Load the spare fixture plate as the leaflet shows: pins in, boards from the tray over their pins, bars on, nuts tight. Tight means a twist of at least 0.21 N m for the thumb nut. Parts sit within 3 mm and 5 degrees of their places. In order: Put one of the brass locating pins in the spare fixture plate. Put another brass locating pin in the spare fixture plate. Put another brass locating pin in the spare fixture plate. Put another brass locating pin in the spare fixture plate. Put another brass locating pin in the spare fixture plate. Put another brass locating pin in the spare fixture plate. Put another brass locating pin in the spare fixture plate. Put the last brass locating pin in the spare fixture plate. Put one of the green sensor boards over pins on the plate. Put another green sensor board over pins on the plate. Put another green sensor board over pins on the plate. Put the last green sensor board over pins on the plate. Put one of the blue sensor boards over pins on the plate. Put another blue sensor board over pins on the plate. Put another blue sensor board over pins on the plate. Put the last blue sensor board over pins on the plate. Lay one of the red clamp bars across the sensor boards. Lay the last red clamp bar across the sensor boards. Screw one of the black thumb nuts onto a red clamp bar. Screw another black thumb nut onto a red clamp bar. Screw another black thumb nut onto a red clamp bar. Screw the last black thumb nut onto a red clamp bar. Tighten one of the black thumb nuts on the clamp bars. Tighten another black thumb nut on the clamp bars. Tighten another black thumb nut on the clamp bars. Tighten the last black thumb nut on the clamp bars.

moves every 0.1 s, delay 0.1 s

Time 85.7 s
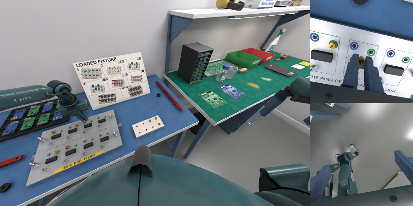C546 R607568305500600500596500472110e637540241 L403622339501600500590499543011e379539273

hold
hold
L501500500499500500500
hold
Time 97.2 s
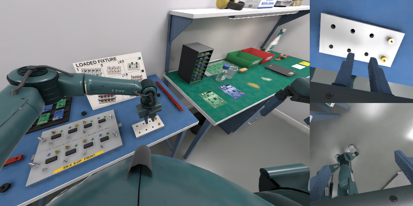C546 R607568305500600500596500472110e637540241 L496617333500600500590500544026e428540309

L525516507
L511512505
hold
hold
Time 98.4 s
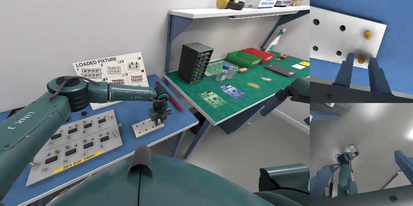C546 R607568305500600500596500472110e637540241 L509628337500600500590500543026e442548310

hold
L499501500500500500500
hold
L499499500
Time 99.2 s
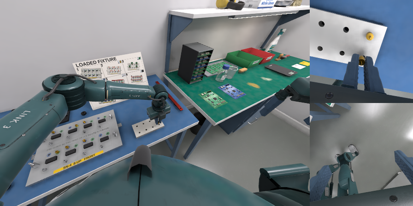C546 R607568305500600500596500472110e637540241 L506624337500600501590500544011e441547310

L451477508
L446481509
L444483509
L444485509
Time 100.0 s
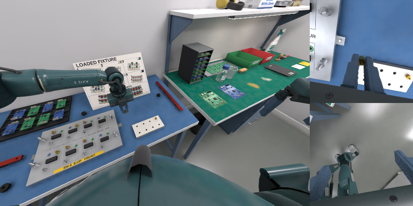C546 R607569305500600500596500472110e637540241 L459609345500600501590499544011e404536299

L442501509e474500480
L444508509e479500482
L450521508499500500500
L460531506
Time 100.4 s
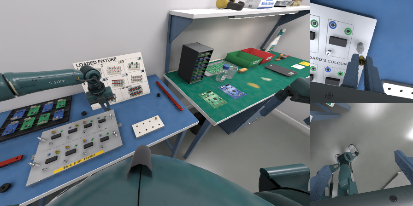C546 R607568305500600500596500472110e637540241 L434611349500600501590499544011e393535290

L476532503
L492526501
L500515500
hold
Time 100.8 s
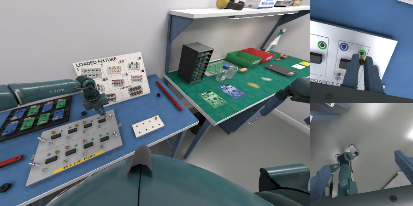C546 R607568305500600500596500472110e637540241 L425623350500600500590500544011e391542288

hold
hold
L500502501501500501500
L500505501
L500506500
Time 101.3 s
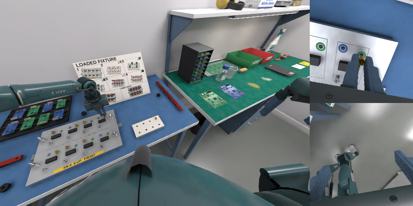C546 R607568305500600500596500472110e637540241 L425624350499600501590500544011e391542288

L500505500
L500505500
L500504500
hold
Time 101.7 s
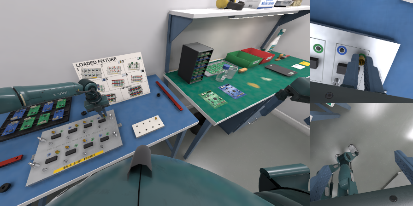C546 R607568305500600500596500472110e637540241 L425626350499600501590500544011e392543289

hold
hold
L500502500
L500504500
L500504500
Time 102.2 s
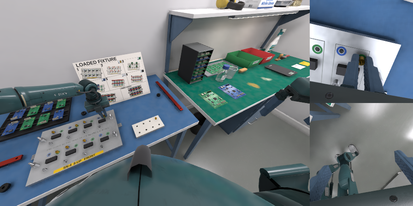C546 R607568305500600500596500472110e637540241 L425628350499600501590500544011e392544289

L500503500
hold
L500501500501500500515
L500501500500500500511
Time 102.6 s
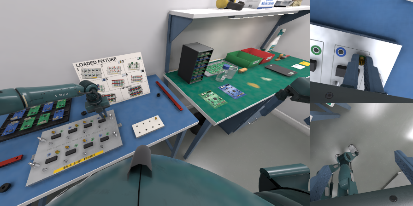C546 R607568305500600500596500472110e637540241 L425628350499600501590500544011e392544289

hold
hold
L500498500
L500491500
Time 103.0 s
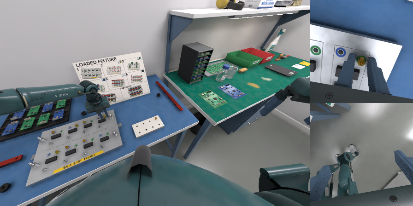C546 R607568305500600500596500472110e637540241 L425629350499600501590500544022e392544289

L500482501
L502476500
L506475499500500500504
L523476499
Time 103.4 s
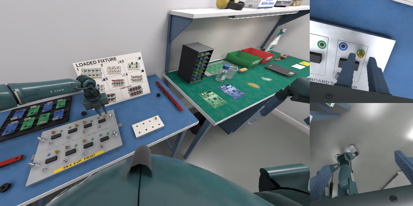C546 R607568305500600500596500472110e637540241 L426620350499600501590500544023e391541288

L541479499
L553486498e522492519
L557493498e527493521
L558498497
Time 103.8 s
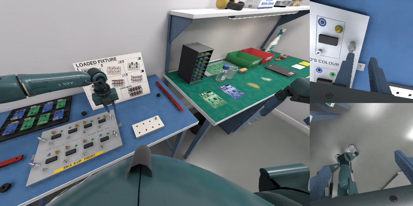C546 R607569305500600500596500472110e637540241 L445613350499600501590500544026e396538293

L558501497
L559502497
L558504497
L558506497500500499500
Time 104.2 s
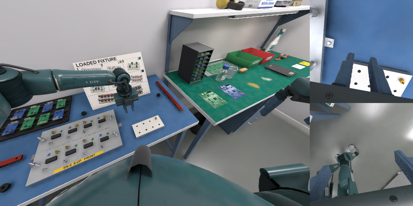C546 R607568305500600500596500472110e637540241 L470613348499600501590501544026e411537303

L557508498
L556511498
L552514497
L538516498
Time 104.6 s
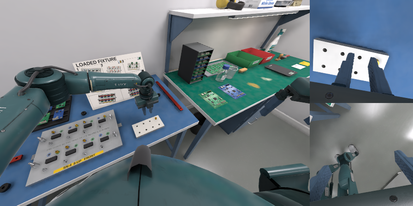C546 R607568305500600500596500472110e637540241 L492616348500600500590500544026e431542309

L522516499
L509510500
hold
hold
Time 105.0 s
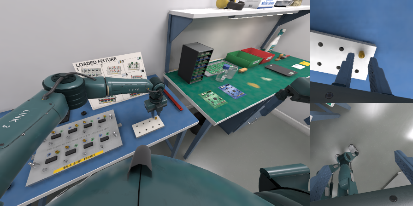C546 R607568305500600500596500472110e637540241 L504622347500600501590500544026e442546310

L500500499499500500500
hold
L500500500
hold
L500503500501500500500
L500508500
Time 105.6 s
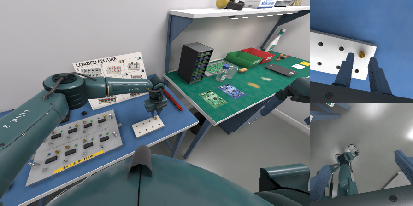C546 R607568305500600500596500472110e637540241 L504622347500600500590500544026e442546310

L499513500
L500515501
L500511501
L500506500500500500474
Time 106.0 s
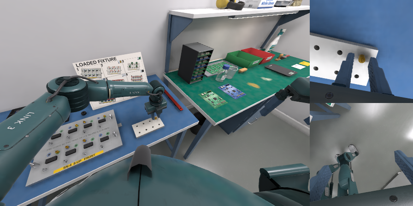C546 R607568305500600500596500472110e637540241 L504627347500600501590500544026e442549310

hold
hold
hold
L500498500
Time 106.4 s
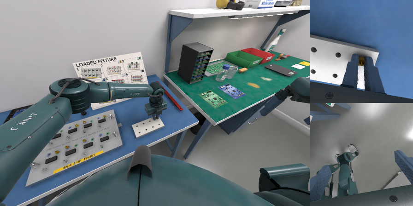C546 R607568305500600500596500472110e637540241 L504629347500600501590500544011e443550310

L498490499
L492481497
L475478491e469481499
L458479485e453478495
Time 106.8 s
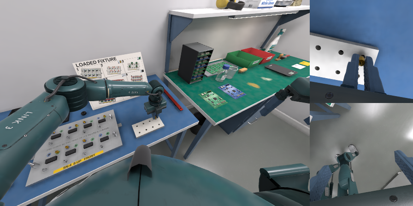C546 R607568305500600500596500472110e637540241 L502625346500600501590500544011e440547310

L447483481e446481490
L443487479
L442491478
L442494478
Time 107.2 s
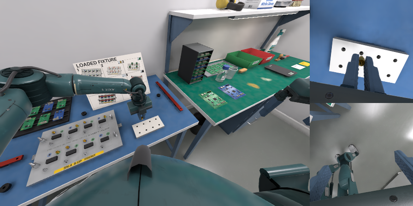C546 R607569305500600500596500472110e637540241 L481618339500600501590499544011e417539305

L441496478
L442500478
L443506478e456497462
L446512480e463500463
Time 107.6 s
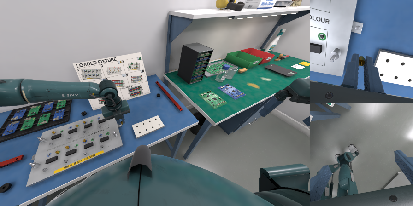C546 R607569305500600500596500472110e637540241 L456616329500600501590499544011e395537292

L462519486
L480522492
L493514497
L498505499
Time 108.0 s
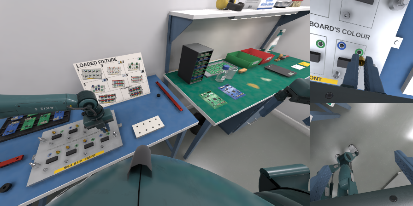C546 R607569305500600500596500472110e637540241 L440622323500600500590499544011e384539281

L499500500500501500500
hold
hold
L501503500
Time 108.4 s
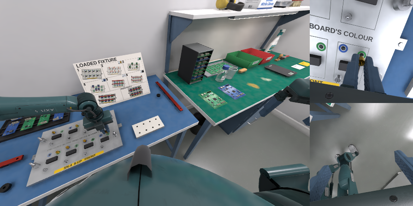C546 R607569305500600500596500472110e637540241 L439625322500600500590500543011e384539280

L501506500
L500506500
L500505500
L500505500
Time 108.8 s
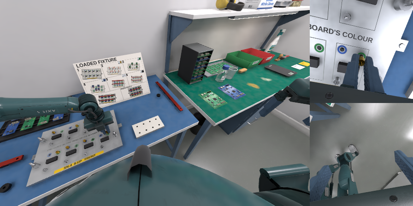C546 R607569305500600500596500472110e637540241 L439626322500600500590500543011e384540281

L500504500
hold
hold
hold
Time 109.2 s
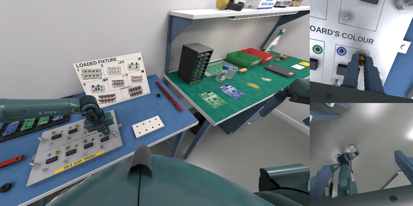C546 R607569305500600500596500472110e637540241 L439628322500600500590500543011e384541281

L500502500
L500504500
L500504500
L500503500
hold
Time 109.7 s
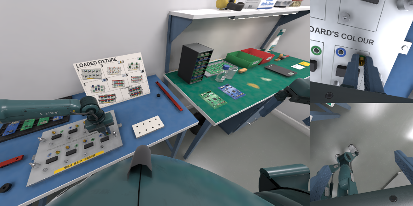C546 R607569305500600500596500472110e637540241 L439629322500600500590500543011e384542281

L500500500500499500515
L500500500500499500511
hold
hold
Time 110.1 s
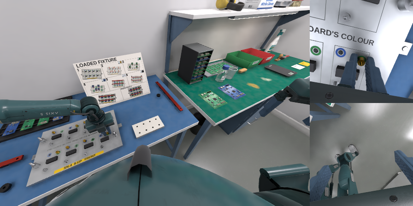C546 R607569305500600500596500472110e637540241 L439629322500600500590500544020e384542281

L500499500
L500491500
L498482499
L486477496500498500500
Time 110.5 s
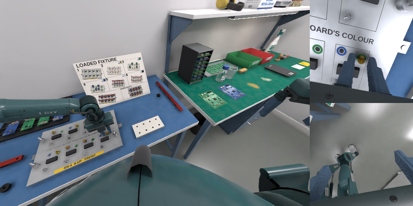C546 R607569305500600500596500472110e637540241 L439628322500600500590500544022e384541281

L471477492500494500538
L458480489500491500500
L450483486499490500500
L447485485499489500500
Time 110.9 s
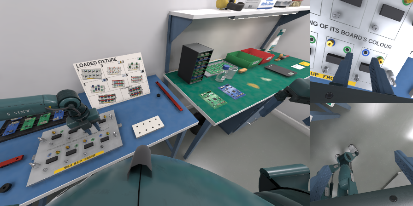C546 R607569305500600500596500472110e637540241 L424617318500600501585500553035e377537269

L446487485500489500500
L446490484500489500500
L445491484500488500500
L445492485499488501500
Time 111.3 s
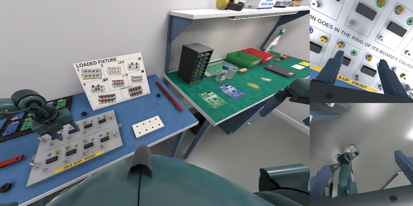C546 R607569305500600500596500472110e637540241 L404612312501600501576499565060e369538248

L445494485499489501500
L446496485500489500500
L449499485500489500500
L460504488500492501500
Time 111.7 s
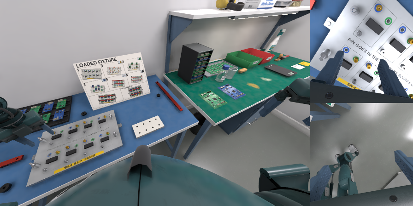C546 R607569305500600500596500472110e637540241 L376609305501600500562499578060e368539232

L474508493500495501500
L487506497500497501500
L496502499
hold
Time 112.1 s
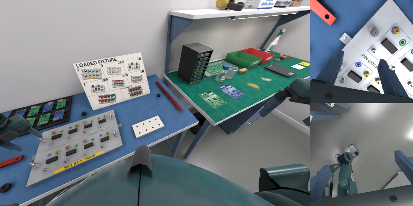C546 R607569305500600500596500472110e637540241 L367612302500600500556500583060e368540228

hold
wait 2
B499502499
B498505497
B497508494
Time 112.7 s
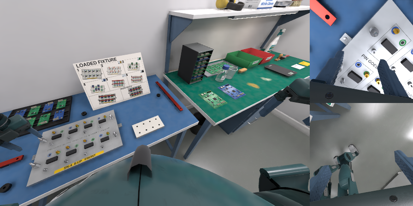C546 R607569305500600500596500472110e637540241 L367612302500600500556500583060e368540228

B496511492
B495514490
B493517487
B492520485
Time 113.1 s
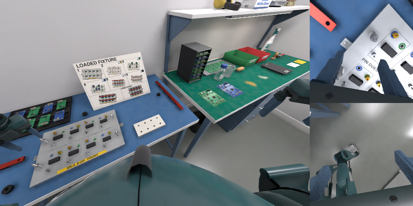C546 R607569305500600500596500472110e637540242 L367612302500600500556500583060e369540228

B492523483
B491525482
B490527480
B489530478
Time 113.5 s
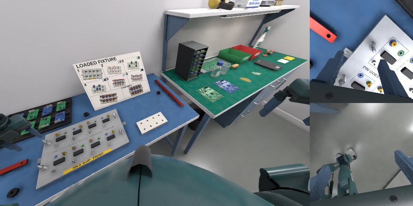C546 R607569305500600500596500472110e638540242 L367612302500600500556500583060e369540228

B488532477
B487534475
B487535474
B487536473
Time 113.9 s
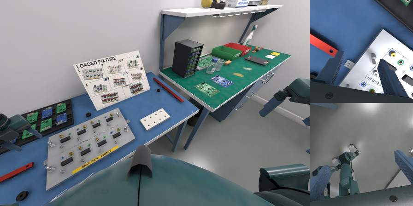C546 R607569305500600500596500472110e637540241 L367612302500600500556500583060e368540228

B487537473
B486539472
B486539471
B486539471
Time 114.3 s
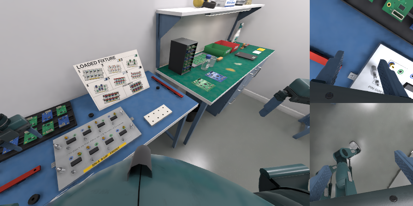C546 R607569305500600500596500472110e639540243 L367612302500600500556500583060e370540228

B486539472
B486539472
B486538472
B486538472
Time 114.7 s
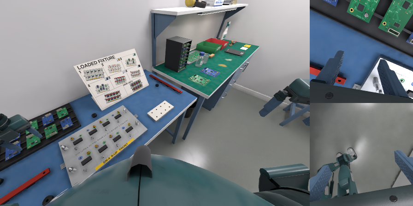C546 R607569305500600500596500472110e639540243 L367612302500600500556500583060e370540228

B487536473
B487535474
B488533476
B489532477
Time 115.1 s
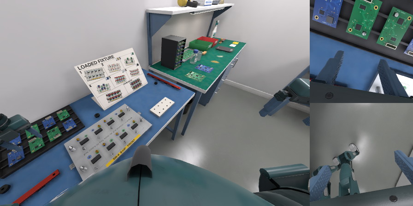C546 R607569305500600500596500472110e638540243 L367612302500600500556500583060e370540228

B489530478
B490528480
B491525482
B491522483
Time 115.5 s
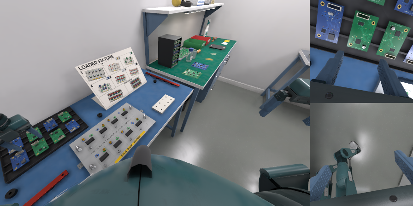C546 R607569305500600500596500472110e638540242 L367612302500600500556500583060e369540228

B492520485
B494517488
B495514490
B496510492
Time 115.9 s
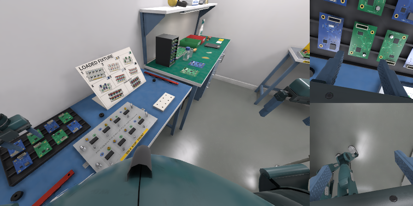C546 R607569305500600500596500472110e637540242 L367612302500600500556500583060e369540228

B497507494
B498505497
hold
hold
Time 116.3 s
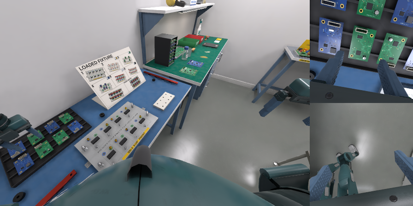C546 R607569305500600500596500472110e637540241 L367612302500600500556500583060e368540228

hold
hold
hold
L499512500
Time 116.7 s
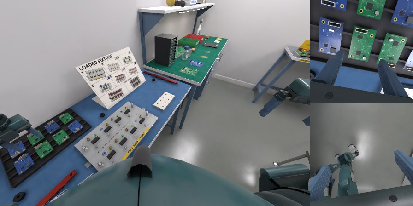C546 R607569305500600500596500472110e637540241 L367612302500600500556500583060e368540228

L499523500
L500526500500499500500
L500523500
L500513500
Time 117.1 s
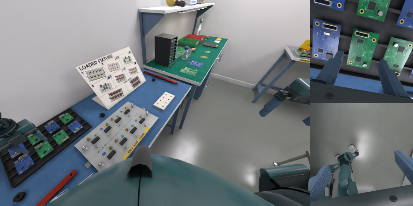C546 R607569305500600500596500472110e637540241 L367621302500600500556500583060e368540230

L500505500
hold
hold
L500511500
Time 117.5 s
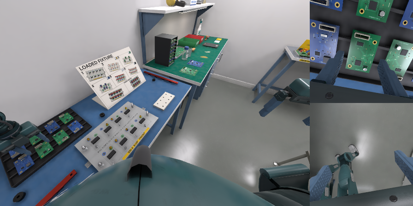C546 R607569305500600500596500472110e637540241 L367623302500600500556500583060e368540232

L500521501
L500520501
L500514500
L500508500
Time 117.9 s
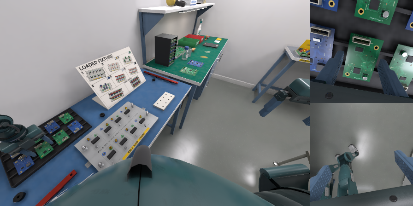C546 R607569305500600500596500472110e637540241 L367631302500600500556500583060e368541234

L500504500500501500460
L500501500500501500460
L500500500500500500460
L500500500500500500460
